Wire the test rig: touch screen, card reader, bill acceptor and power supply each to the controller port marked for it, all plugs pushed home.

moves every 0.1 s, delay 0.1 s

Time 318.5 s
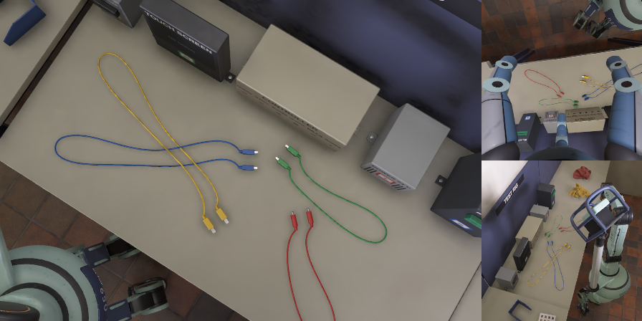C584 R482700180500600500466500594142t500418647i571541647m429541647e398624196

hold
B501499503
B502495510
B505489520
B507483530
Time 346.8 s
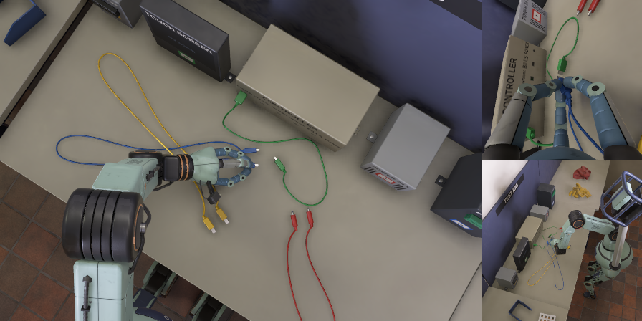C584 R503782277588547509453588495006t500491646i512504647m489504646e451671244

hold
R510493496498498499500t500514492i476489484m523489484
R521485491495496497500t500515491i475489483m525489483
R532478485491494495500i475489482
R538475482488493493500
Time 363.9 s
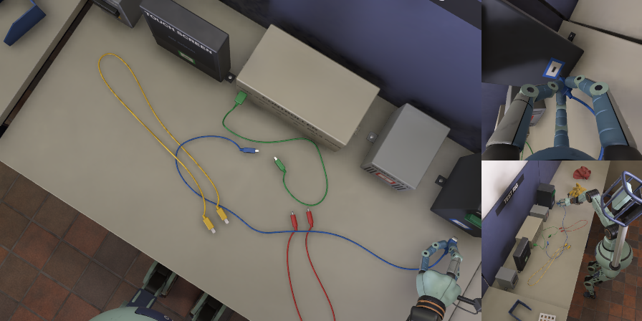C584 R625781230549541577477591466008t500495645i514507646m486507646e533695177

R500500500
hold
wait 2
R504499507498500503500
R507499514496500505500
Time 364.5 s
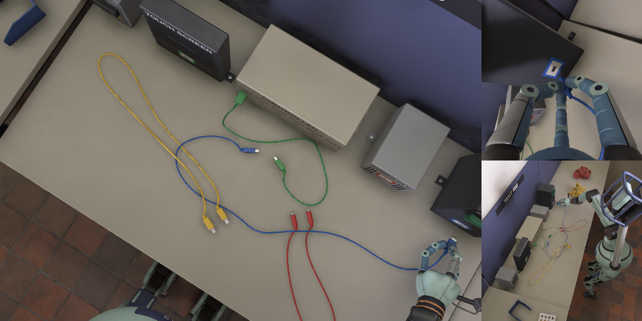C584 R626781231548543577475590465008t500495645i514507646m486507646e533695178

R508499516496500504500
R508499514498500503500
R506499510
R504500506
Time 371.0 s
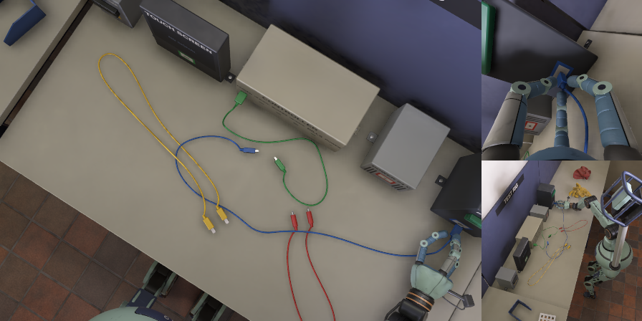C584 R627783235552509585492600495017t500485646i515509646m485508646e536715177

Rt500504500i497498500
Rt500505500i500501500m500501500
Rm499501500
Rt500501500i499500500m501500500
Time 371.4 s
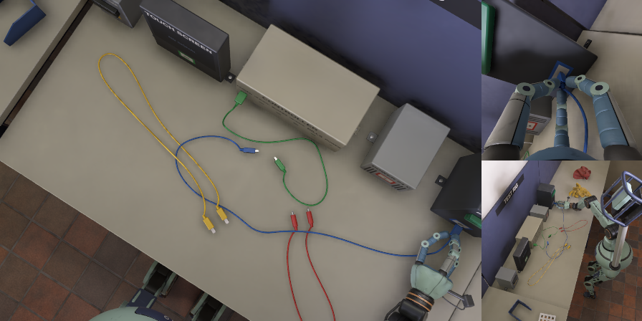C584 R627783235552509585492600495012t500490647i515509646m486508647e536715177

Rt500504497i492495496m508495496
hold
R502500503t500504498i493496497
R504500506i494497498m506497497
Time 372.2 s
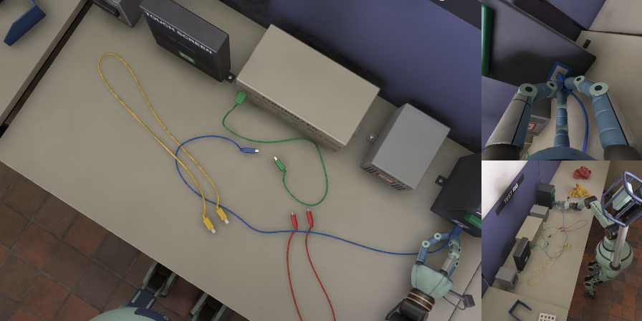C584 R628784235552509585492599494006t500494644i512507645m489507645e536716177

R507498514
R507498514
R507498515501499499500
hold
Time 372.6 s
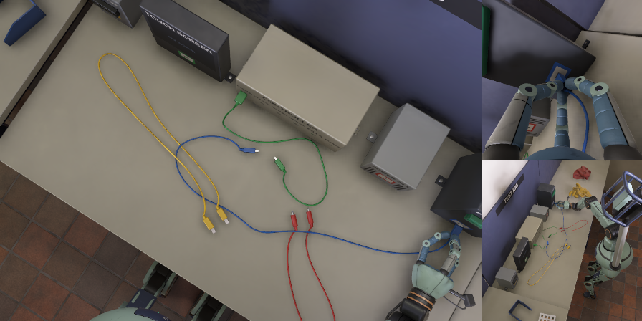C584 R628784235552509585491599494006t500494644i512508645m489508645e536717177

hold
R506497514
R503497509
R501496504
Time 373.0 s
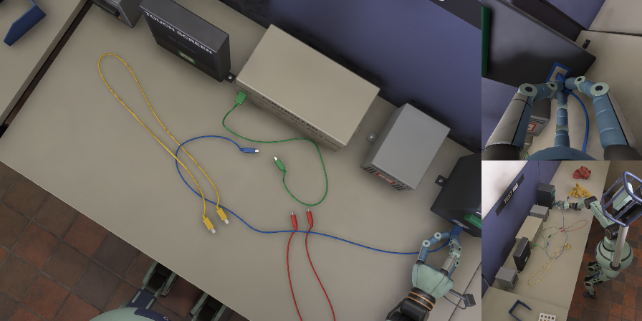C584 R628784235552509585492599494007t500494644i512508645m489508646e536716177

R500494504
R500493506
R502495508
R505498511
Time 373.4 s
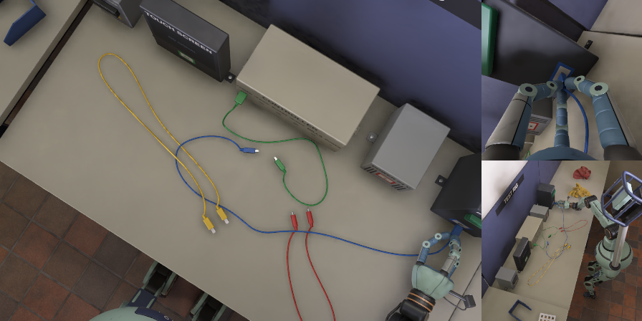C584 R628782235552509585492600494006t500493645i512507645m489507646e536714177

R507500513m507496496
R508501515
R507500513m507497497
R507501513
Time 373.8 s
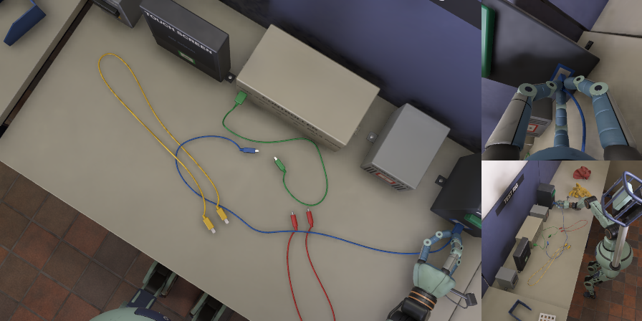C584 R628783236552509585492600495007t500493645i512506645m488506645e536716178

R507501513m507497498
hold
hold
R503500507
R500499502t500502499i496498499m506498498
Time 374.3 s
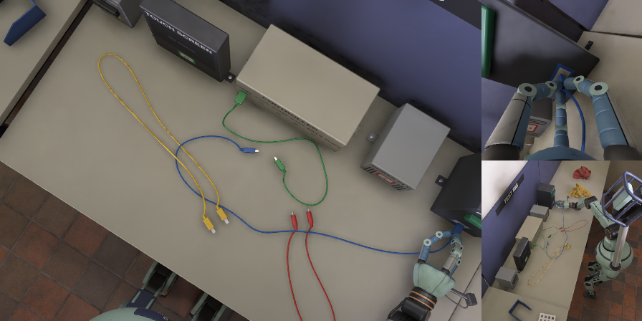C584 R628783235552509585492600495007t500493645i512506645m488506646e536716178

R500499501t500501500i498499499m502499499
Rt500499500i500500499m498500500
Rt500497500i502501500m496501500
Rt500495500i503502500m495502500
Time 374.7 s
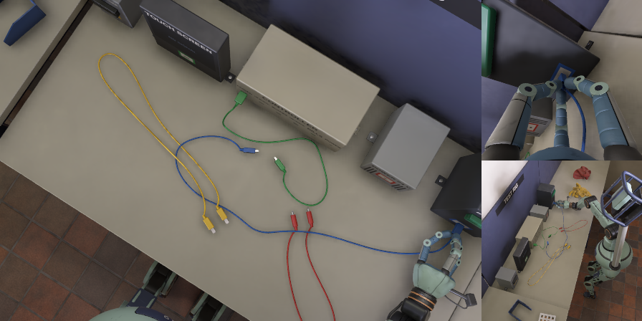C584 R628782235552508585492600495009t500492645i512507645m487506645e536715177

Rt500496500
Ri503501500m499501500
Rm501499500
R500499499m502499500
R498491495t500496501i500500501m501500501
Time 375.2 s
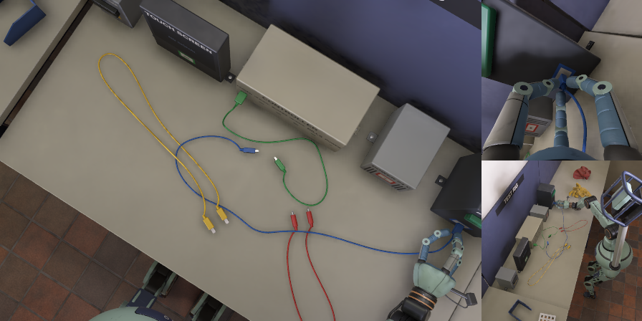C584 R628782236552508585492600495015t500488645i516508645m484507645e536715177

R495480491t500495501m500501500
R492467488500498496500t500495501i500501501m499502500
R487463489499495492500t500497501i500501501m499502501
R476472498498491486500t500498501
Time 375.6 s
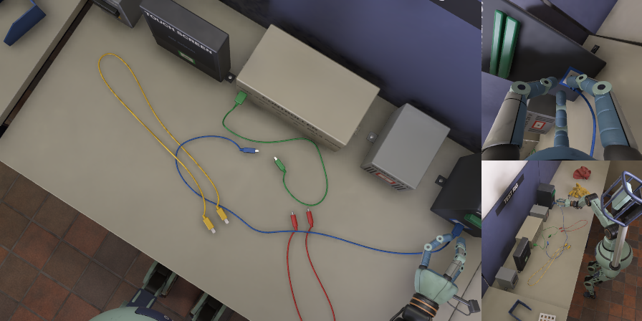C584 R625772232551506586497600495019t500483646i516509646m484508646e535703175

R465484509497488480500t500496501i503502501m497502501
R461494514497487476500
R462499516497487476500t500497500
R465501515497487476500
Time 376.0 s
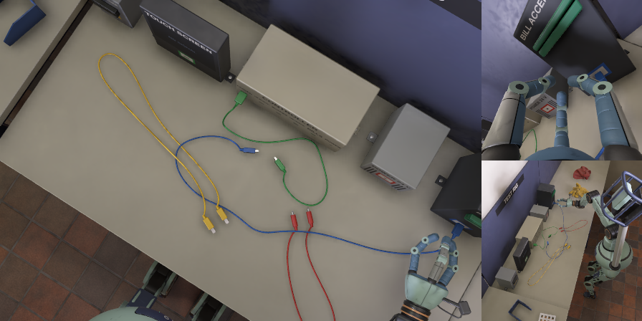C584 R608766236534496594532594492026t500479647i518511647m482510647e534699176

R466502515497486476500
R467502514497486477500
R468501514497486477500
R469500513497486476500
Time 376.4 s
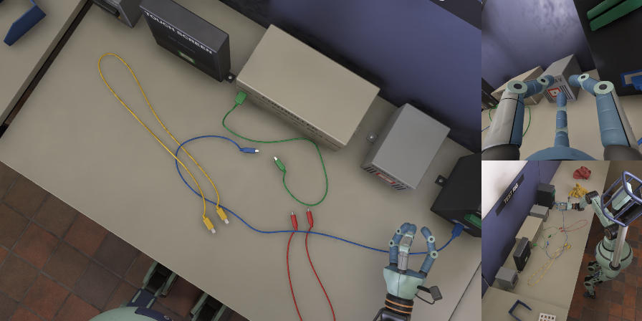C584 R595766241516493598560580496027t500478647i519511647m481511647e534701178

R470500513497486476500
R471500513497487477500
R471500513497487477500
R470499513497486477500
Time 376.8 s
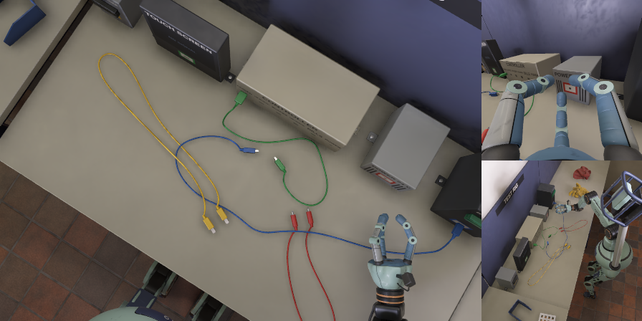C584 R579766248492496600586550509027t500478647i519511647m481511647e533699181

R471499513497486477500
R471500513497487477500
R470499513497487477500
R469500514496487476500
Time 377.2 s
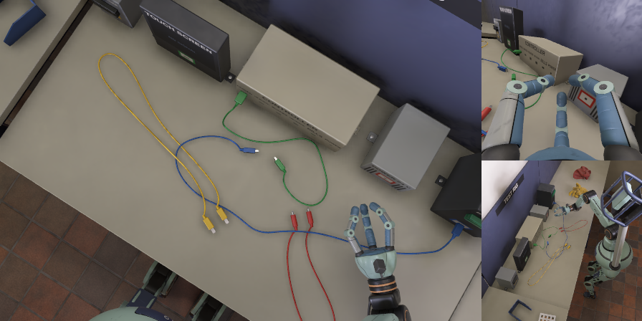C584 R566766253473507596595518525027t500478647i519511647m481511647e531693186

R468502515496487476500
R468504514497487477500
R468506514497487477500
R467511515496487477500
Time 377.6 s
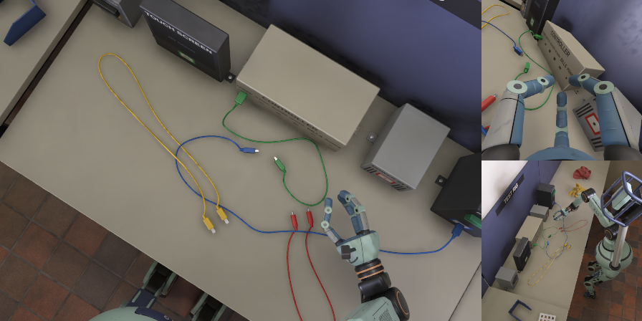C584 R551768259461523589589486543027t500478647i519511647m481511647e526684192

R465515516496487477500
R467519517497487478500
R469523519497488479500
R476524518497491485500
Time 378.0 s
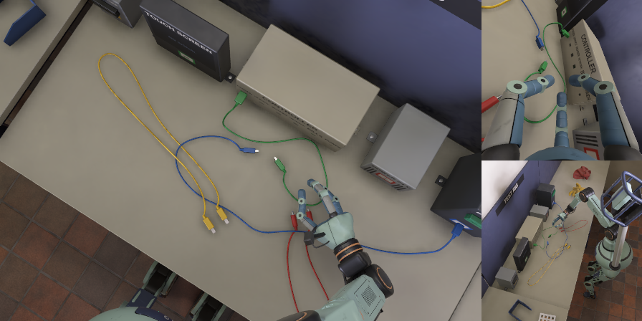C584 R538776265456539581573463558027t500478647i519511647m481511647e520679200

R484520515498495490500
R493512509499498495500
R498505504
R500501501
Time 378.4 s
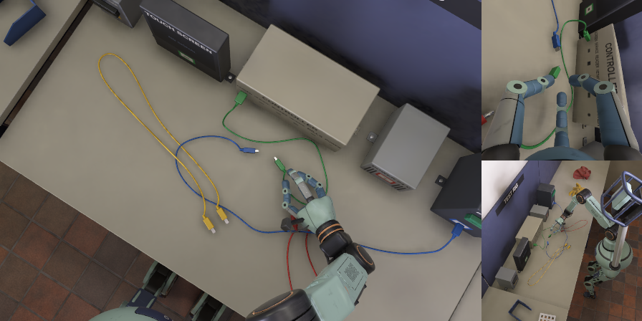C584 R532783271456547577563455563027t500478647i519511647m481511647e518680205

hold
hold
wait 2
R495503506
R489507513500501500500
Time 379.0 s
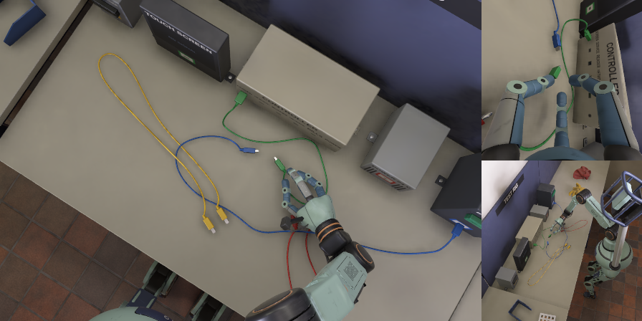C584 R531784272456547577563456563027t500478647i519511647m481511647e518681206

R487511515
R488513514500501500500
R492513510
R495511507
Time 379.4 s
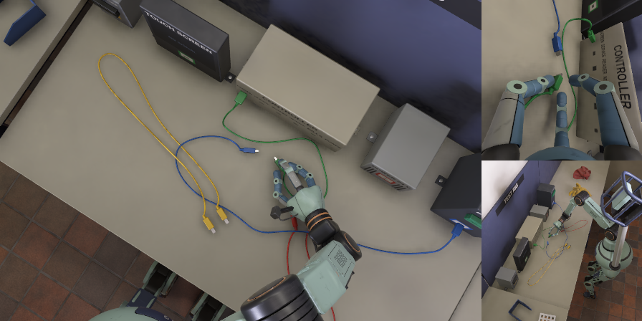C584 R526790278457547577564456562027t500478647i519511647m481511647e516684210

R498506503
hold
R500500500
Rt500505500i495497500m505497500
hold
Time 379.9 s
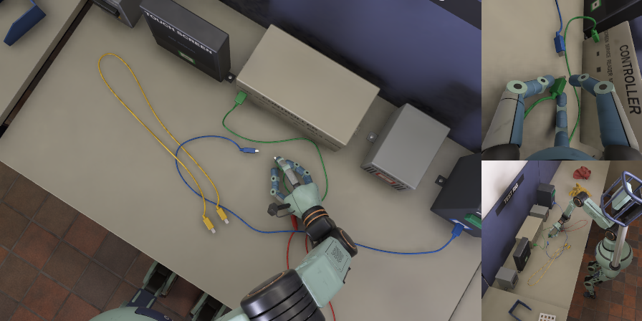C584 R525791278457547577564456562027t500478647i519511647m481511647e517685211

Rt500505500i495497500m505497500
Rt500505500i495497500m505497500
Rt500505500i495497500m505497500
Rt500505500i495497500m505497500
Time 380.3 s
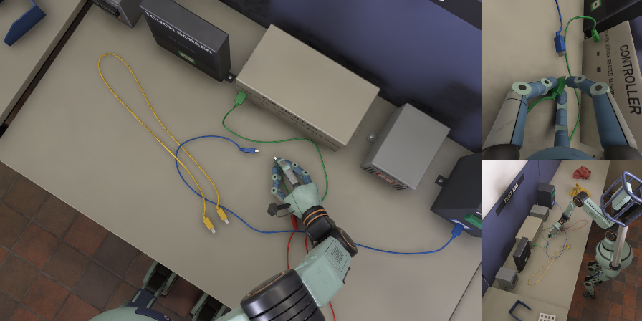C584 R525791278457547577564456562014t500484647i513507647m487507647e517685211

Rt500500499i494497499m501499499
Rt500499499i494497499
Rt500506497i496498497m507495496
Rt500511496i491495494m513492493
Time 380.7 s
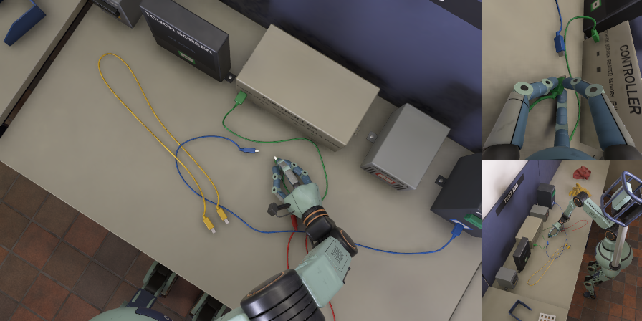C584 R525791278457547577564456562010t500484647i509505648m488507648e517685211

R500499500t500512495i489494493m515491492
R500493500
R500486500
R500479500m513490492
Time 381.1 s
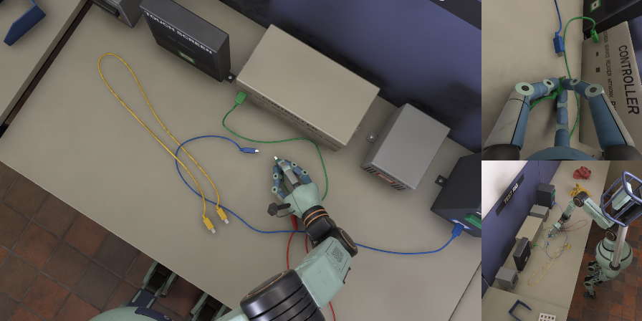C584 R525788278457547577564455562007t500487646i507504646m490507647e516683210

R500475500
R500483500
hold
hold
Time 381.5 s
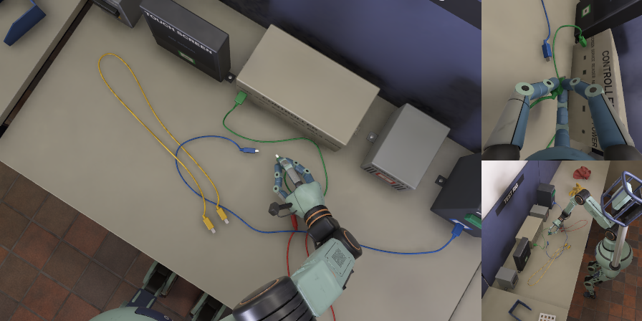C584 R525781278457547577564456562007t500487646i507504646m490507647e513677209

hold
R488498501t500514493i487492491m516487489
R474495502t500515493i486491490m517486488
R462493504
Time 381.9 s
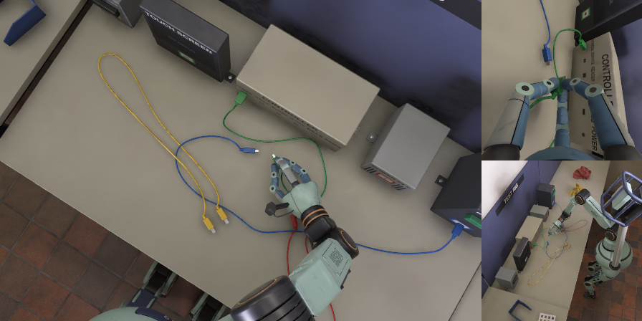C584 R520780279457547577564456562006t500487646i507504646m490507647e511674210

R453493505
R448492505498500501500
R449491505495499501500
R457491505488499503500
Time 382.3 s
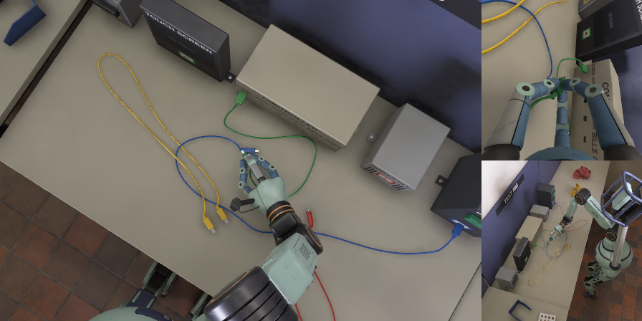C584 R496776281457551574565460565006t500487647i507504645m490507647e501665215

R468493505480501505500t500516492i486491491m518484487
R475495504477503503500t500518490i484490489m521483485
R478495504477505501500t500520489i482489487m523482483
R480495505478507499500t499521488i481489486m524481481
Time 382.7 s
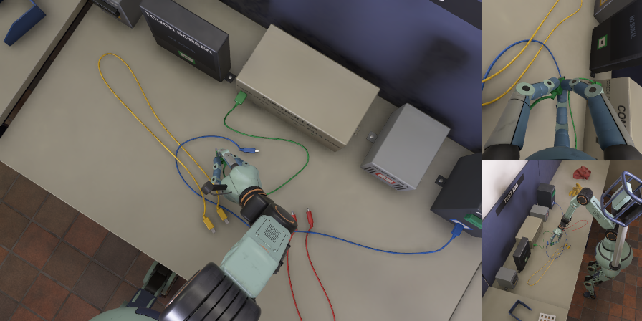C584 R486774282458569559569483570005t500487647i506503645m490507647e487654216

R481496506480509497500
R482496507483511495500
R482497508485513494500
R484498509488515493500
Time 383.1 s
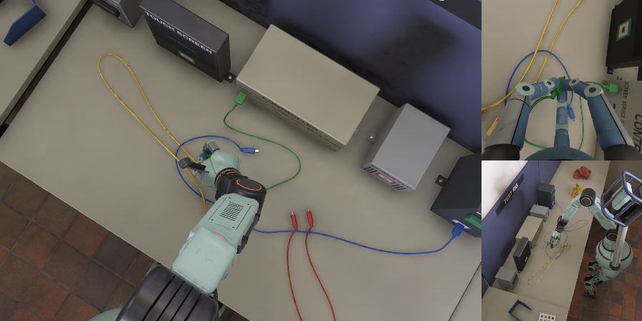C584 R478773284471585544579495561005t500487647i506503645m490506647e474647216

R486498511491516492500
R488499513495517493500
R489500516498519493500
R489501517501522493500
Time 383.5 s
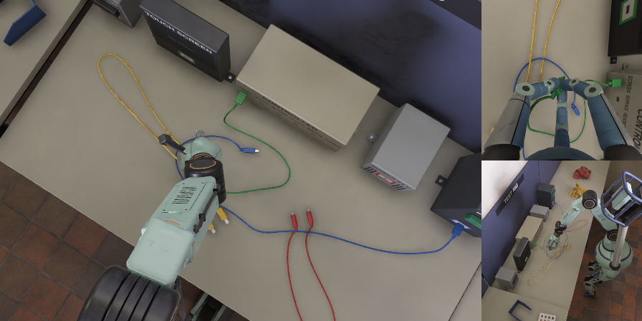C584 R474773289492591541591490539005t500487647i506503645m490506647e465645218

R489501517504524493500t499521487i482489487m523480481
R490501517507524494500
R490500518510523495500
R490499517513520497500t499521488i483490488
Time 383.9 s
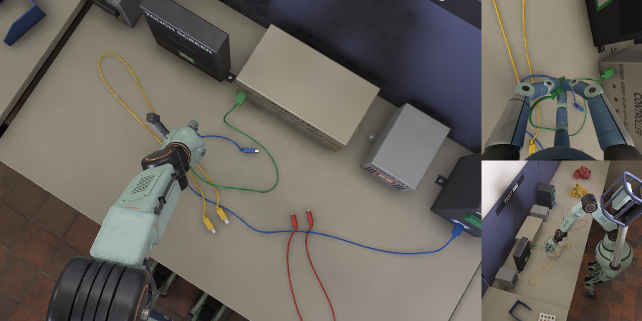C584 R470774297516586548598480504005t500487647i506503645m490506647e456646222

R490500515514518499500
R492501514515517501500
R493501513516515503500
R493501513517514505500
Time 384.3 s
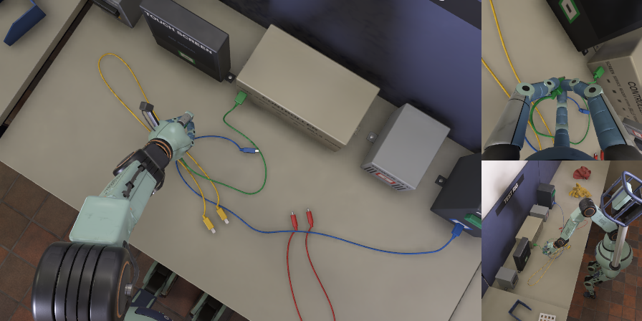C584 R466773304530573562595485472005t500487647i506503645m490506647e451650227

R492501513518513507500
R492501513519511510500
R493502513520510512500t499521488i484490489
R493503513520509513500
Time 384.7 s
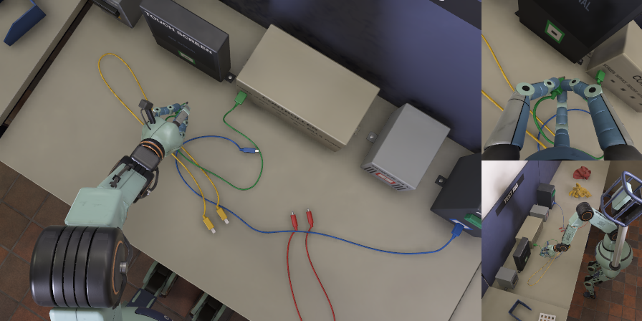C584 R463773310531560574590507457005t500487647i506503645m490506647e449656233

R493503513519508514500
R493503513519507516500
R494503513519505517500
R494503513518504518500t499521487i485491489m523479480
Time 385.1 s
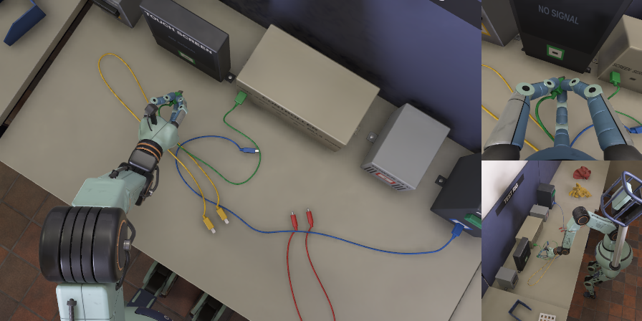C584 R460774316527544586580540455005t500487647i506503645m490506647e448664239

R495504512517503518500
R495506513517502519500t499521488i485491490
R496507513516501520500t499521487
R498508513514500519500t499521487
